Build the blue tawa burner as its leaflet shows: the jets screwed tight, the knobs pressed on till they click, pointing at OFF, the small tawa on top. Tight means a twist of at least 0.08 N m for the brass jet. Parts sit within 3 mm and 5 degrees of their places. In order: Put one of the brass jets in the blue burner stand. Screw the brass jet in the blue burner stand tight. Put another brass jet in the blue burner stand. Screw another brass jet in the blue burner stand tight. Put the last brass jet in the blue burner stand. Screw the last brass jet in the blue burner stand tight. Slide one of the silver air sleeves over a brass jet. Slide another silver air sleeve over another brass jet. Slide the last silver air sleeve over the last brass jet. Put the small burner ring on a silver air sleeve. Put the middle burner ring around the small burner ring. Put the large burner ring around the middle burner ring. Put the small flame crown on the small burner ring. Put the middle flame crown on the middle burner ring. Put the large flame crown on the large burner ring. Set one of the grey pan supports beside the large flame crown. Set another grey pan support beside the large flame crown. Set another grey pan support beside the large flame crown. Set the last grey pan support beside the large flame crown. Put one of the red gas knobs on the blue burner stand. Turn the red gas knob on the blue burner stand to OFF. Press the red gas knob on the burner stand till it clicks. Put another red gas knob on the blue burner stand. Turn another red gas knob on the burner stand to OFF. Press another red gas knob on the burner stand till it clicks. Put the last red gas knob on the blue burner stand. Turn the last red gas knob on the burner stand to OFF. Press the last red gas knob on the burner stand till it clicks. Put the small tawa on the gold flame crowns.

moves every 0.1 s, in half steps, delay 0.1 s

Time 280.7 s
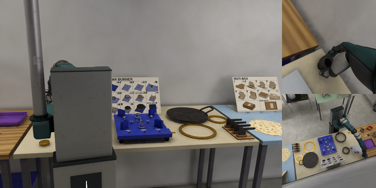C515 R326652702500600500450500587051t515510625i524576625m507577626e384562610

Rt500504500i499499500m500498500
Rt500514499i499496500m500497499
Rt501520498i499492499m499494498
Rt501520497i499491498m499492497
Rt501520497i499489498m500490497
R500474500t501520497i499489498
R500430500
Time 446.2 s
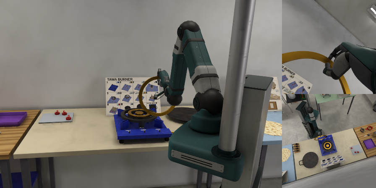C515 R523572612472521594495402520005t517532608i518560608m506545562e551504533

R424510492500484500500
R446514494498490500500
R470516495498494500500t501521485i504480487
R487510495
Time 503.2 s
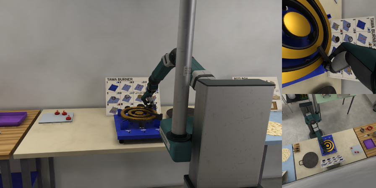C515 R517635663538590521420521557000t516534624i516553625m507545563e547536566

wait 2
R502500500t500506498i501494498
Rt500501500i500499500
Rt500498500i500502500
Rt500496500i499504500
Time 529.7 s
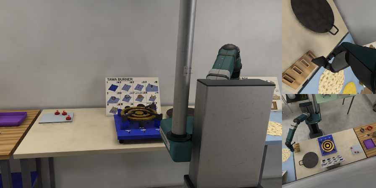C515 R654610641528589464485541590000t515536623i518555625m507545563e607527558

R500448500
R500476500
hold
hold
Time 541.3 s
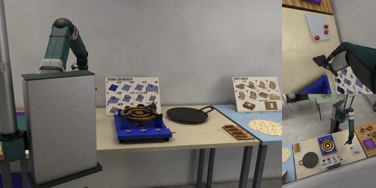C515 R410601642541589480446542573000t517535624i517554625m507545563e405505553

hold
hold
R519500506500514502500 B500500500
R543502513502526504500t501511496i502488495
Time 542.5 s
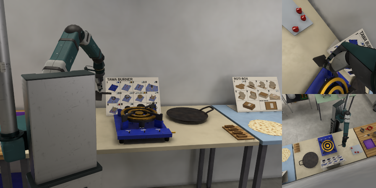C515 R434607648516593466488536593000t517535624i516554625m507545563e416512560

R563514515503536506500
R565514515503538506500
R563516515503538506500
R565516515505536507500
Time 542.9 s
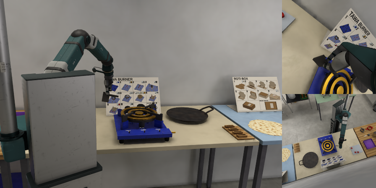C515 R447611652501594465512534593000t517535624i516554625m507545563e422517563

R565516513505536507500
R565516513503536506500t500509497
R565518513503536508500
R563518515505536507500
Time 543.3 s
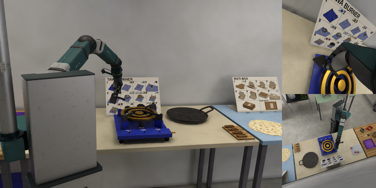C515 R461615655485594470538533586000t516535624i516554625m507545563e431526567

R561520513505534507500
R555522510505530507500
R535524508504520504500
R516522504
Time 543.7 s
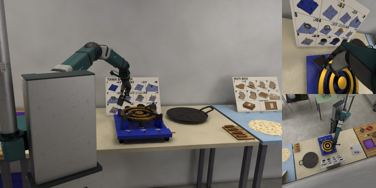C515 R471620658476594477554533578000t516535624i516554625m507545563e436532568

R504512498500502500500
R500502498
hold
hold
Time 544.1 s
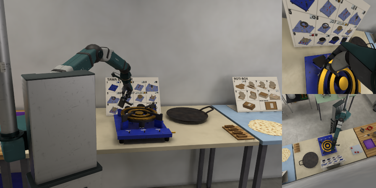C515 R472622658475594478555533577000t516535624i516554625m507545563e437535569

R500498500
R500502500500494498500
R498506500500488496500
R498510500501486494500
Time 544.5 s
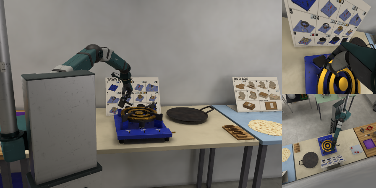C515 R472623658477594477553532578000t516535624i516554625m507545563e437535569

R498510498500488496500
R498508498500492498500
R500508500
R502508502500500500500
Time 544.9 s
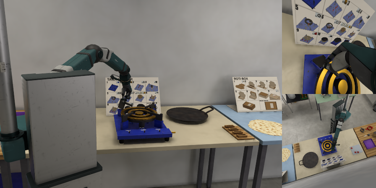C515 R472625658481595476548531582000t516535624i516554625m507545563e437535569

R504506502t499509497
R506504503
R508502503
R510502501500502500500
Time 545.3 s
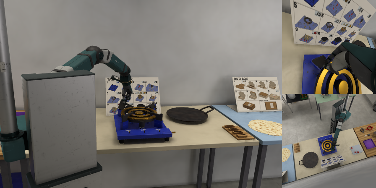C515 R473627658481595475548531582000t515535624i516554625m507545563e437537570

R508502497
R503502494
R499504494
R495504493
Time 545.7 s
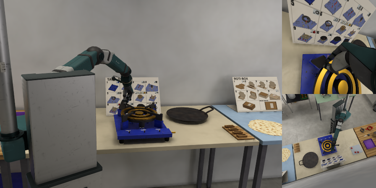C515 R474628657481595476549531582000t515536624i516555625m507545563e438538570

R495506491
R493506491
R500498500
hold
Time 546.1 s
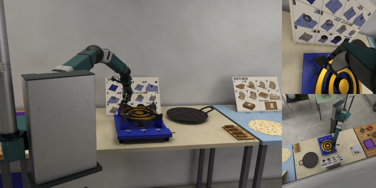C515 R473628656481595476549531582000t515535624i516554625m507545563e438536569

hold
hold
hold
hold
hold
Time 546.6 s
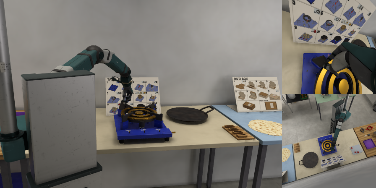C515 R474628657481595476549531582000t515534624i517554625m507545563e438537569

R498500500
R494502497
R490502497
R488504497
R490504499500498500500
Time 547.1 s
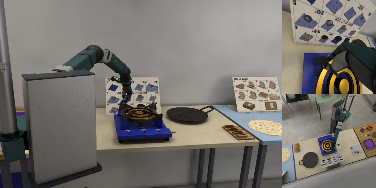C515 R473628656481595476549531582000t515534624i516554625m507545563e437536569

R490502501
R490502501
R490504501
R494506499500498500500
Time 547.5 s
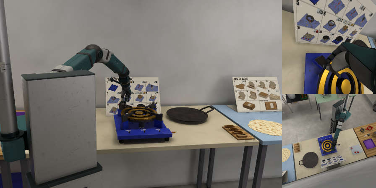C515 R471629656481595476548531582000t516534624i516554625m507545563e436535569

R496508500
hold
hold
hold
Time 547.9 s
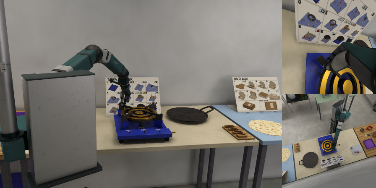C515 R470631656481595476548531582000t516534624i516554625m507545563e436536570

R498500500t500507498i501494498
Rt500501500i500499500
Rt500498500i500502500
Rt500496500i500503500
Rt500492500i499510500m500500502
Rt500490500i499514500
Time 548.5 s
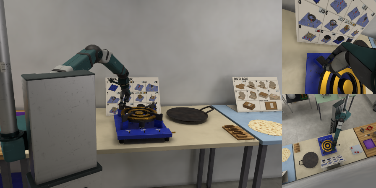C515 R470631656481595476547531582005t515531624i516557625m507545563e436536570

Rt500495500i499511500m500499507
Ri500505500m500499504
Ri500501500m500499507
Rm499500505
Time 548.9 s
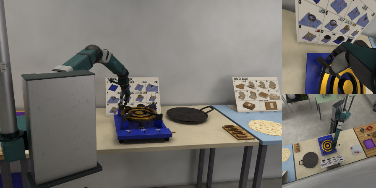C515 R470631656481595475547531582017t515524624i515569625m507544568e436536570

R500484500m499500505
R498444500
R486416502502498500500
R455422507504492498500
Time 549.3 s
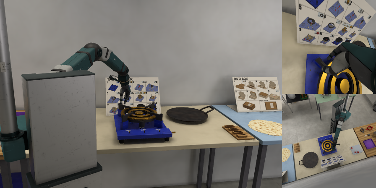C515 R470623657481595476547530583017t515524624i515569626m506543574e436533569

R424448514504486496500
R406474518504480496500
R397490519506480497500
R395498521508480497500
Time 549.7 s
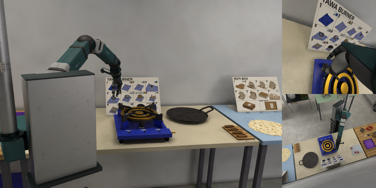C515 R451614660487597478537525589017t515524624i515569626m506543574e426522566

R393498521508478497500
R393500519506478497500
R393500521508480497500
R393500521508480499500
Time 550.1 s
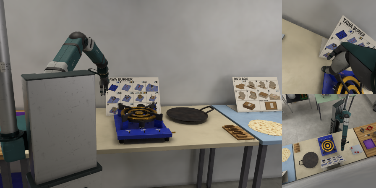C515 R432613664492598482524520595017t515524624i515569626m506543574e419520566

R393500519508480499500
R393500519508480499500
R395500519508480499500
R395500519508480499500
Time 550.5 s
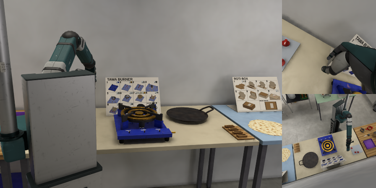C515 R407613669497599487508513599017t515524624i515569626m506543574e407520567

R393500519508480499500
R393500519510480499500
R395500519510480499500
R393500519510482499500
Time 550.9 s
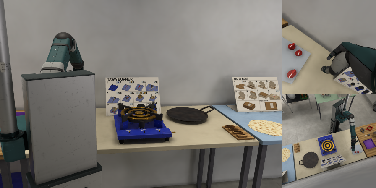C515 R388613673499600493495507600017t515524624i515569626m506543574e400521568

R397510519508482501500
R406528516508484501500
R424554514508488501500
R453580509506492501500
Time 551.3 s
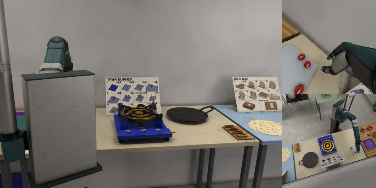C515 R367617677500600499482501598017t515524624i515569626m506543574e392527571

R477596504502496500500
R494598499
R498590498
R500572500
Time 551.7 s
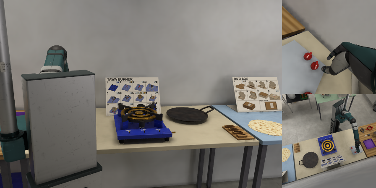C515 R363637678500600499480501598017t515524624i515569626m506543574e388538576

R500548500
R502522500
hold
hold
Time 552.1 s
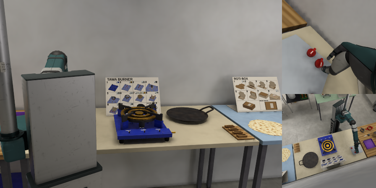C515 R363646678500600500480500598017t515524624i515569626m506543574e388545578

hold
R500500500t500490500i500510500
Rt500489500i500511500
hold
hold
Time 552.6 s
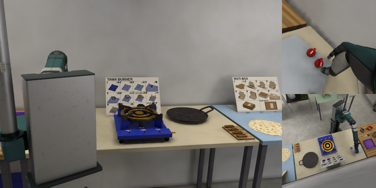C515 R363646678500600500480500598027t515518624i515577626m506544574e388545578

hold
hold
R496508502
R487532505500498500500
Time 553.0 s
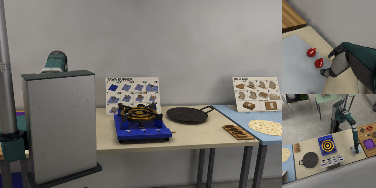C515 R363646678500600500480500598033t515514624i515580626m506544574e388545578

R483548504
R488546503
R496530502
R500514500
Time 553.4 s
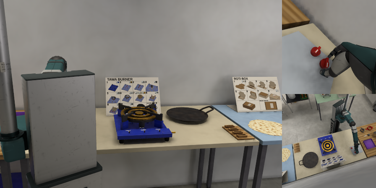C515 R361655679500600500479500598033t515514624i515580626m506544574e386553580

hold
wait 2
Rt500506500i500495500
hold
Ri500495500
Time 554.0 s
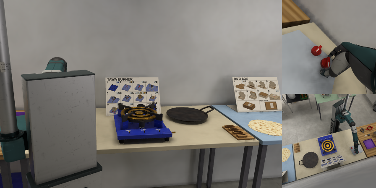C515 R361656679500600500479500598029t515516624i515578626m506544574e386554580

Rt500504500i500495500
Rt500503500i500495500
Rt500503500i500494500
Rt500504500i500494500
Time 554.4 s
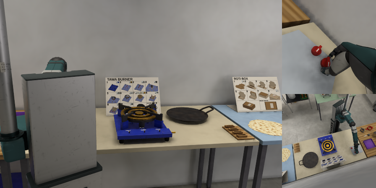C515 R361656679500600500479500598022t516521624i516573626m506544574e386554580

Ri499494500
Ri500496499
Rt500508498i501491497m500500498
Rt501514497i502486496m501500497
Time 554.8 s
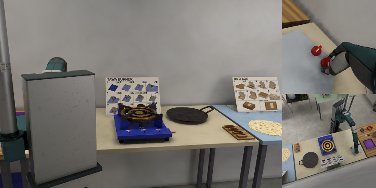C515 R361656679500600500479500598020t516522625i515569626m506544574e386554580

hold
Rt501515497i502486497m500500497
R500482500m500500497
R500440500m500500497
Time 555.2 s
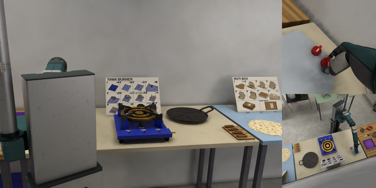C515 R361656679500600500479500598017t516523624i516568625m506544570e386553580

R500402500t500514497m500500497
R500388498
R502388498m500500497
R509392495
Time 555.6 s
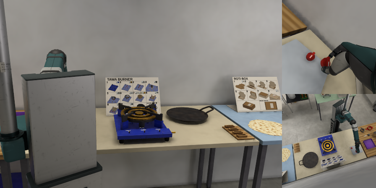C515 R361636679500600500479500598017t515524624i516568626m506544567e387538576

R524402486500502500500t501514497m500500497
R554426470500508500500
R579456458498512500500
R594480452498514500500m500501499
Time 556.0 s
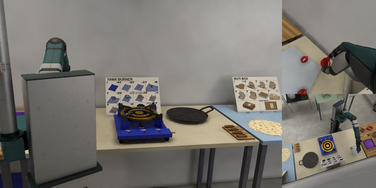C515 R366618676500600501481499598017t515524624i516568626m506544564e390526570

R598496448498514500500
R600500446498514500500
R600500446498516500500
R602500447500516500500
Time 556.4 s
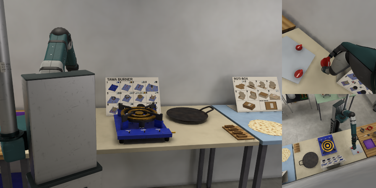C515 R389616663500600500493500600018t515524624i516568626m506545563e401512561

R602502449500518500500
R602502449498518500500
R602500449498518500500
R600500446498518500500
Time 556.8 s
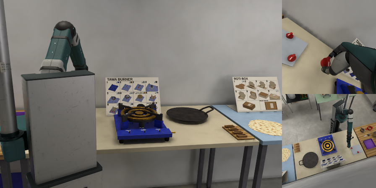C515 R410616652499600500507500600018t515524624i516568626m506545563e409506555

R602500447500520500500t502514497i501486496
R604500447500520500500
R602500447498520500500
R602500447498520500500
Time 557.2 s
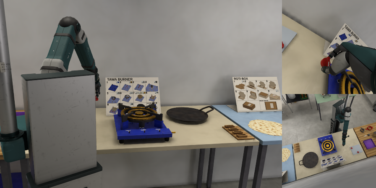C515 R431616640499600501522499598018t516523624i515568625m506545563e416502548

R604500447500522500500
R604500447500522500500
R602500445498522500500
R602498447500522498500
